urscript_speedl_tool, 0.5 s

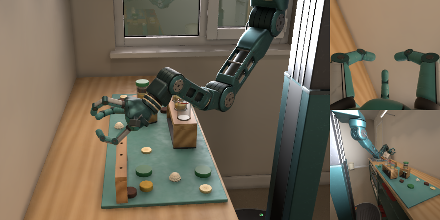R -196 458 963, -98 19 -7, -19 -78 59, 48, tips 0 -33 137, 28 16 137, -28 16 137. Base. Camera 703, 0 40 92, 100 0 0

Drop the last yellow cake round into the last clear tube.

speedl(in_tool([-0.094, -0.055, -0.028, 0.30, -0.87, 0.89]), a=5)
rq_move(172)
set_thumb([0.000, 0.000, 0.000])
set_index([0.000, 0.000, 0.000])
set_middle([0.000, 0.000, 0.000])
set_base([0.000, 0.000, 0.000])
